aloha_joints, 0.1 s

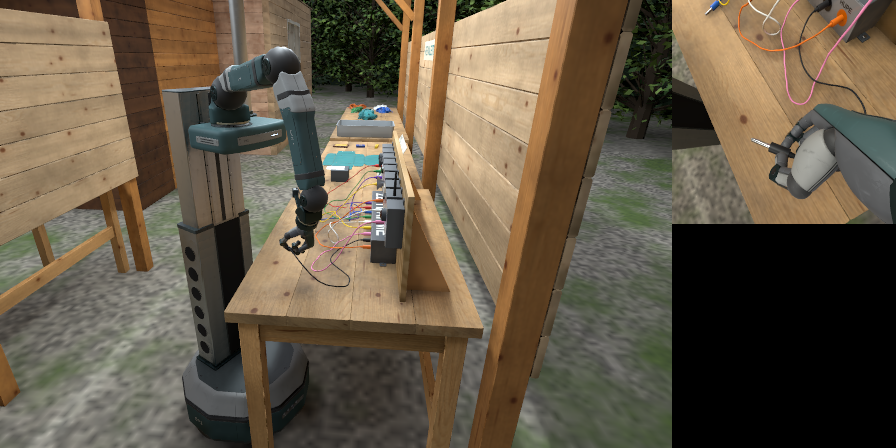R joints 15 69 95 41 -64, 383 -112 951, -70 -37 -61, 25 67 -69, 2, tips 18 35 105, 18 58 108, 6 45 63. Torso joints 915. Base. Camera 1138 -913 1509, -53 75 -39, 82 58 1
[0.264, 1.209, 1.653, 0.712, -1.113, 0.02, 0.018, 0.035, 0.105, 0.018, 0.058, 0.108, 0.006, 0.045, 0.063, 0.915, 0.000, 0.000, 0.000]

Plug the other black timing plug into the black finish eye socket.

[0.238, 1.131, 1.719, 0.575, -0.717, 0.00, 0.020, 0.044, 0.101, 0.021, 0.047, 0.102, 0.006, 0.045, 0.063, 0.915, 0.000, 0.000, 0.000]
